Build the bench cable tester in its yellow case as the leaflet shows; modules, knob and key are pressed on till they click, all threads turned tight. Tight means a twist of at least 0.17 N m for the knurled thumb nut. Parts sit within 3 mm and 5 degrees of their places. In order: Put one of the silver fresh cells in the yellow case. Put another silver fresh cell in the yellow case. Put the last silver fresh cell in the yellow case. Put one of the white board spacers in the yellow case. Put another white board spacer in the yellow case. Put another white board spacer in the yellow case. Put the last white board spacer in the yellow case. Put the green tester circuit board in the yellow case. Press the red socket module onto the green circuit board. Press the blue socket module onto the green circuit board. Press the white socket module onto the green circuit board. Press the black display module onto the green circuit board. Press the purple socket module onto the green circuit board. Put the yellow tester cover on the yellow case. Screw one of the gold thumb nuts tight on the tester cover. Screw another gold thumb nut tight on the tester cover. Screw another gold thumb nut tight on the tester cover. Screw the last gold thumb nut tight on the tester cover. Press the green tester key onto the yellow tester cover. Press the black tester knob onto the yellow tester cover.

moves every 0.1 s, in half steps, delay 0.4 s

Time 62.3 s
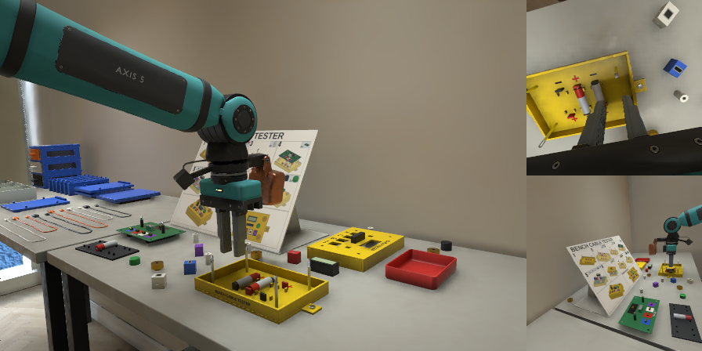C507 R479553417501600501426500567024

R375498584501494502500
R374500582501494502500
R374500582501494502500
R377500584501494502500
R377500584
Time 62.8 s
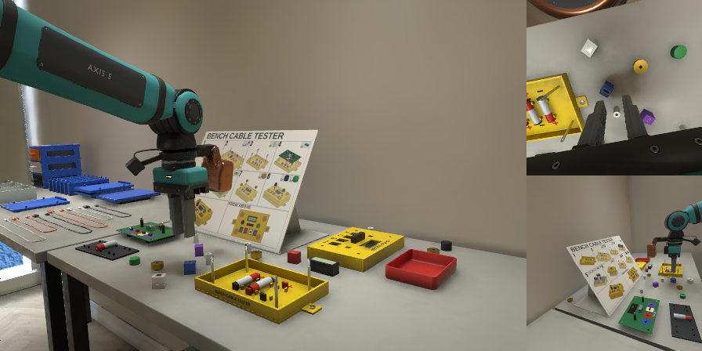C507 R453551435501600500424501565024

R377504584499496503500
R377510584501494502500
R387522576
R404534563501496502500
R430542543
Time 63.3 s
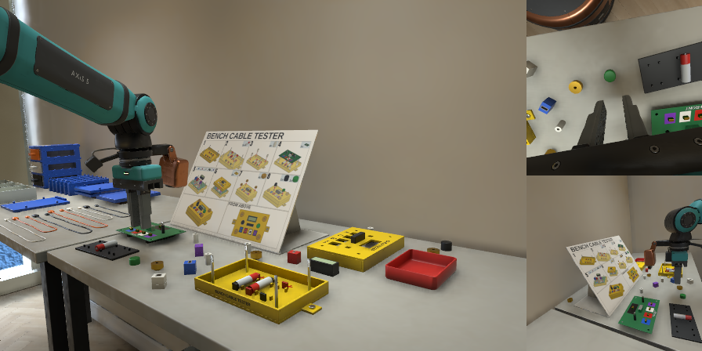C507 R427551453501600500421501561024

R462540524
R484530508
R497516499
hold
hold
